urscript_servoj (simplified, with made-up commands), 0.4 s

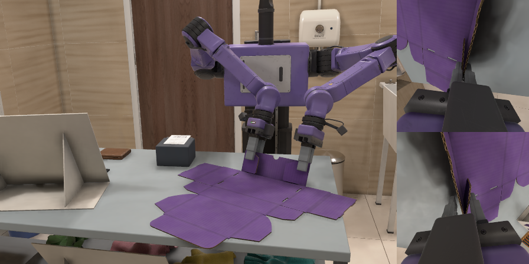R joints 123 1 47 101 -66 -69 50, 495 -25 53, 37 -21 -91, 79 -44 42, 30. L joints 108 40 57 101 -81 -53 -40, 579 132 53, 37 -20 -91, -80 43 -42, 8. Torso joints 725. Base. Camera 1769 61 493, -94 -20 -26, -19 98 -4
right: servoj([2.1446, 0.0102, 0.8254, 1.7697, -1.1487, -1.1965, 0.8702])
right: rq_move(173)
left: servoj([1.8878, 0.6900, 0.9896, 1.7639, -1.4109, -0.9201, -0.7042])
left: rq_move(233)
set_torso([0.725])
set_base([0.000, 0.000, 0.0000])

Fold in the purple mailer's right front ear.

right: servoj([2.1463, 0.0170, 0.8268, 1.7812, -1.1624, -1.1840, 0.8706])
right: rq_move(233)
left: servoj([1.8859, 0.6860, 0.9894, 1.7605, -1.4065, -0.9235, -0.7104])
left: rq_move(238)
set_base([0.000, 0.000, -0.0004])
